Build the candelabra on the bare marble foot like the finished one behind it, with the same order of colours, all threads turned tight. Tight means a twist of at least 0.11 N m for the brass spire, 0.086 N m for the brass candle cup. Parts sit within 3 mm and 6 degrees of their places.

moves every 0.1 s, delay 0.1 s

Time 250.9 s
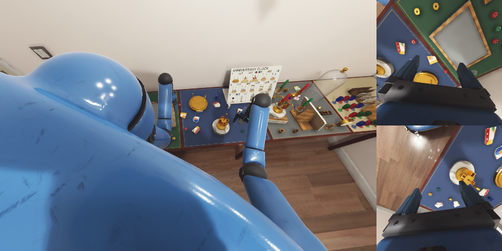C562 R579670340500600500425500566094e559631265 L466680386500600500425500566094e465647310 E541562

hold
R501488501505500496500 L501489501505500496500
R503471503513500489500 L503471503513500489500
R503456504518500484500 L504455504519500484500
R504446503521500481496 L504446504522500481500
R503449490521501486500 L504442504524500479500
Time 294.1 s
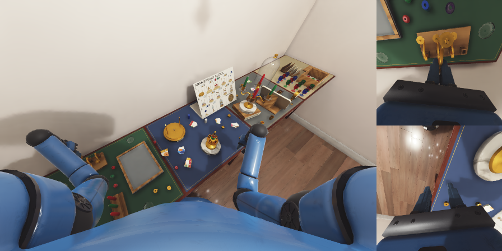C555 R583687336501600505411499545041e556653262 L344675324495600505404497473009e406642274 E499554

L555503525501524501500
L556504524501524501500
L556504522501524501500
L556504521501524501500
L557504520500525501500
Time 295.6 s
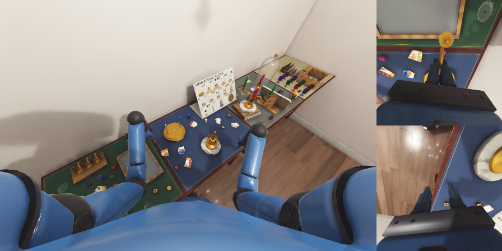C555 R583687336501600505411499545041e556653262 L441678354503600510464492593009e441649274 E499554

L560497511499526500500
L559497510499525500500
L559496510498525500500
L559495509498525501500
L559495508498525501500
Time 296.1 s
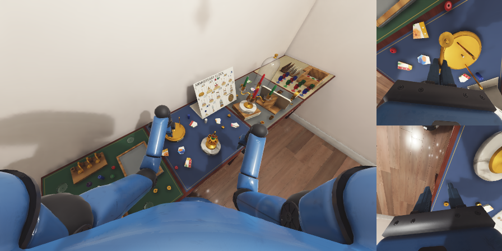C555 R583687336502600505411499545041e556653262 L474677360505600504513495599009e452645284 E499554

L559494507498525501500
L559492506498525502500
L559492505499525502500
L559491504499525502500
L559491504500525502500
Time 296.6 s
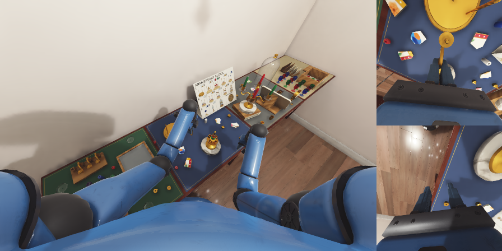C555 R583687336501600505411499545041e556653262 L508673362501600499558501581009e470634295 E499554

L557491504501524501500
L549492502501521500500
L538493501501516500500
L520496500501508499500
L505498500501502499500
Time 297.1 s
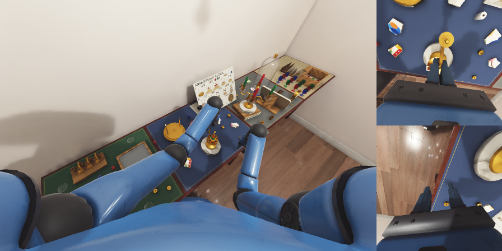C555 R583687336501600505411499545041e556653262 L531670363499600500582501557009e483622300 E499554

hold
hold
hold
hold
L504503494
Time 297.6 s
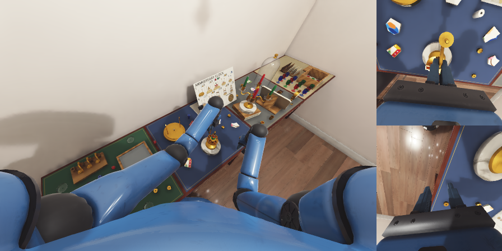C555 R583687336501600505411499545041e556653262 L531670363500600500582500557009e484623300 E499554

L507507488
L505507491
L502505497
L500506500
L500507500
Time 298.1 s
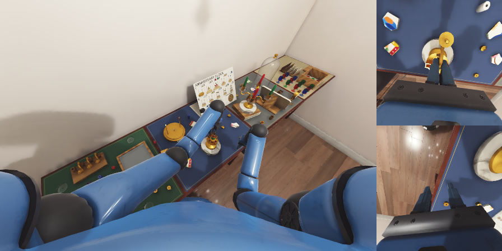C555 R583687336501600505411499545041e556653262 L533674360500600500582500557009e484624298 E499554

L500510500
L500513500
L500510500
L500506500
hold
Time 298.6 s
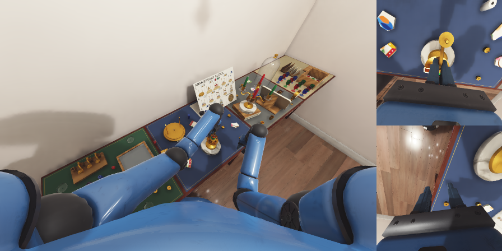C555 R583687336501600505411499545041e556653262 L533679360500600500582500557009e484625297 E499554

hold
L500501500500500500512
hold
hold
hold
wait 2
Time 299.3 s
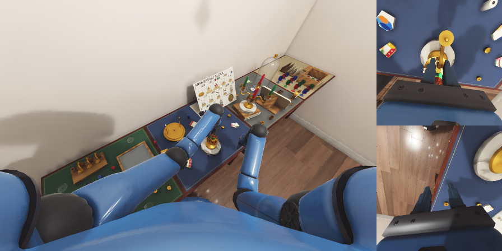C555 R583687336501600505411499545041e556653262 L533680360500600500582500557021e484625297 E499554

L500499499
hold
hold
hold
R510505491499504500500 L500486500
R521512481498510500500 L498470501
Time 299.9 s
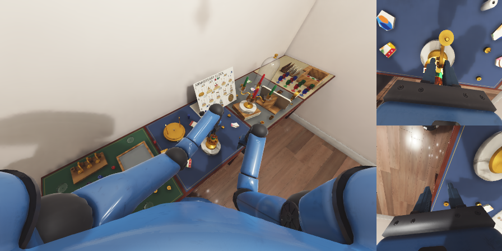C555 R585688334502600504412499548041e556653261 L533677360500600500582500557021e484625297 E499554

R527520474498513500500 L493462507500499499500
R528526473498514500500 L483462514500496499503
R520528481498511501500 L466472517500490498500
R512525491498507501500 L449485518501483497512
R505515496 L440496516502478496500
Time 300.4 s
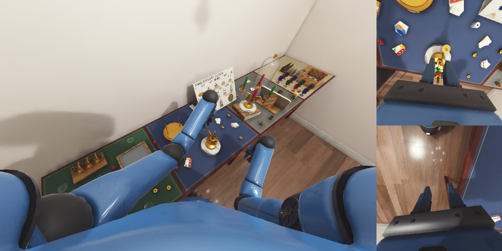C554 R597702324500600500424500565041e556654256 L518661367503600502572497569033e476626301 E499554

R500504499500501500500 L438502514503477496509
L438504511503477497500
L439504509502477497508
L439505508502477498500
L439506507501477499509
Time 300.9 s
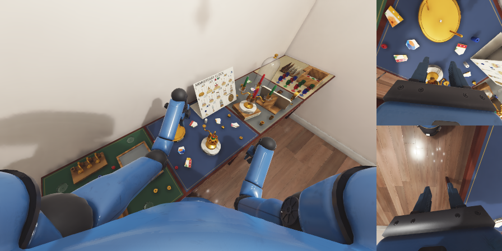C554 R597703323500600500425500566041e556654255 L484663374508599509535489593050e458635298 E499554

L438506506500478499500
L437507504499481500509
L438511501498485501500
L439515499497489501506
L442521496496493502500
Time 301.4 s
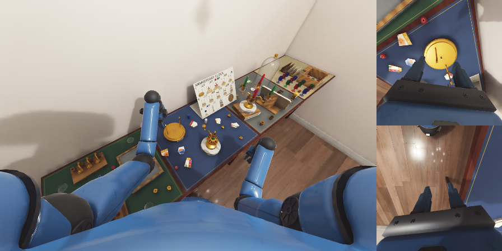C555 R597703323500600500425500566041e556654255 L449668376505599509502491600074e444639296 E499554

L443525494495496502500
L444527493496498502500
L444527492496499502500
L444527490497499501500
L445527490498500501500
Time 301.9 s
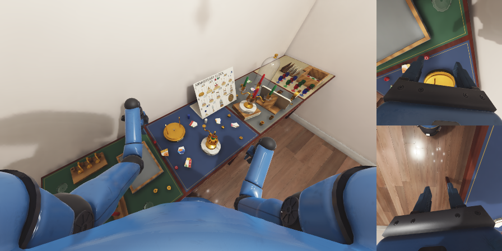C555 R597703323500600500425500566041e556654255 L417683372503600501497499600074e432639294 E499554

L445527489
L446525489499500502500
L453522490500500502500
L464517492501501502500
L480509496
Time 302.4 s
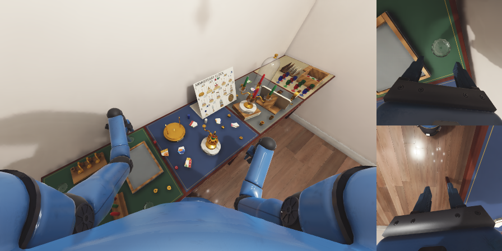C555 R597703323500600500425500566041e556654255 L390697366501600499498501600074e421638293 E499554

L494502499
hold
hold
hold
L499506502
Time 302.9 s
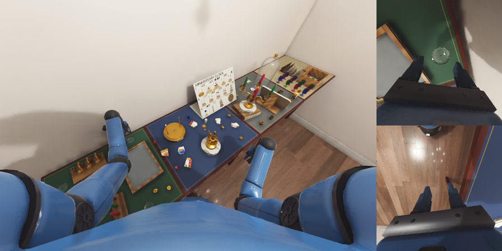C555 R597703323500600500425500566041e556654255 L389697366500600500498500600074e421638293 E499554

L498513503
L499517503
L499518502
L500517501
L500515500
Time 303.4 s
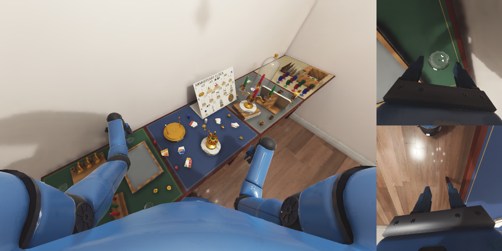C555 R597703323500600500425500566041e556654255 L388706367500600500498500600074e420636295 E499554

L500511500
L500506500
L500502500
hold
L500500499500500500475
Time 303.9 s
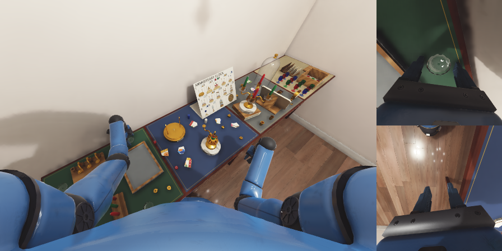C555 R597703323500600500425500566041e556654255 L388710367500600500498500600074e420635296 E499554

hold
hold
hold
hold
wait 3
L500483500
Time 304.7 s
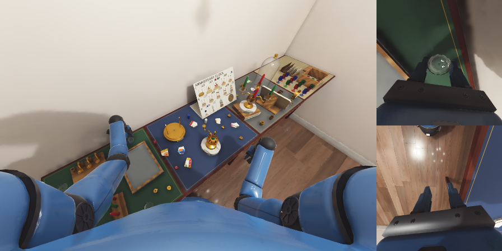C555 R597703323500600500425500566041e556654255 L388710367500600500498500600054e420636296 E499554

L501467500
L506459500501500500500
L514456501
L528458506501503500500
L542463510502506500500
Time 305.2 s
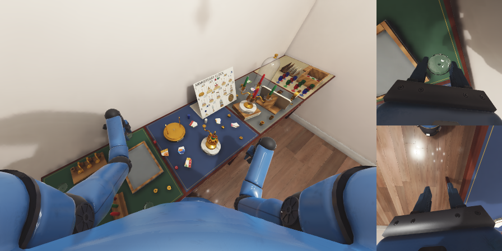C555 R597703323500600500425500566041e556654255 L393690368500600502499498600054e424638293 E499554

L550467512503509500500
L553470513503510500500
L553472513503511499500
L553473513504512499500
L554473512505512499500
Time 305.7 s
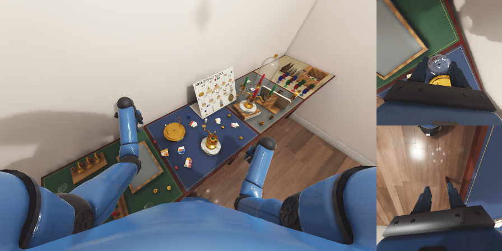C555 R597703323500600500425500566041e556654255 L421673375500600508517493598054e434639295 E499554

L555474511505512499500
L556477510504513499500
L557481508504513499500
L559487505503513499500
L560492502500513500500
